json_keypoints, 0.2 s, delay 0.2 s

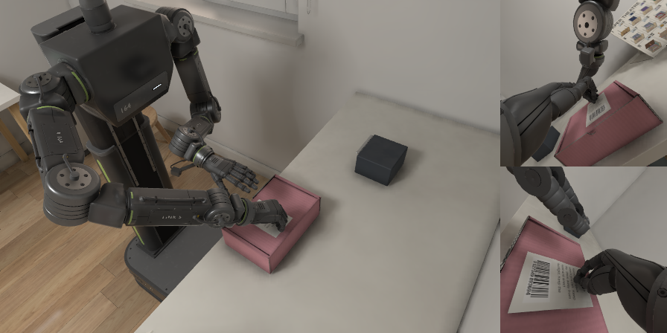R 577 -33 885, 14 21 -97, 54 80 25, 0, tips 12 45 101, 22 42 104, 3 43 104, -10 42 102, -23 44 92. L 445 -26 915, 54 0 -84, -84 0 -54, 29, tips 57 -76 71, 22 -114 89, 3 -122 94, -15 -114 90, -32 -93 81. Base. Camera 920 -484 1665, -47 53 -71, 80 59 -9
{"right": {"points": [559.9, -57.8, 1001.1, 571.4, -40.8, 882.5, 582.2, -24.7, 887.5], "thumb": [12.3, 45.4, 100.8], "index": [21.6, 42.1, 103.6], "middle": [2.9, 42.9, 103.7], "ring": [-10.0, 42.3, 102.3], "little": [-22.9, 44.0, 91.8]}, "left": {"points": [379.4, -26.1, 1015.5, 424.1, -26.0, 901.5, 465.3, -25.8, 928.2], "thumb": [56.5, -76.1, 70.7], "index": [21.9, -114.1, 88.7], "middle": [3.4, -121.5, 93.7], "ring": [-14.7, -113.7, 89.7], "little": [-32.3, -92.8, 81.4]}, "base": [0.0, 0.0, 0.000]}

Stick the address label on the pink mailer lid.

{"right": {"points": [560.1, -63.0, 1004.5, 570.9, -46.2, 885.7, 581.7, -30.1, 890.7], "thumb": [8.2, 38.7, 103.0], "index": [22.2, 43.8, 103.9], "middle": [3.4, 43.7, 104.7], "ring": [-10.0, 42.6, 102.3], "little": [-22.9, 44.2, 91.8]}, "left": {"points": [379.8, -26.2, 1015.3, 426.9, -26.1, 902.7, 463.3, -25.9, 926.4], "thumb": [47.1, -87.2, 62.6], "index": [22.8, -119.3, 82.5], "middle": [3.5, -128.3, 85.9], "ring": [-14.7, -121.7, 81.7], "little": [-33.9, -103.1, 71.2]}, "base": [0.1, 0.0, 0.000]}
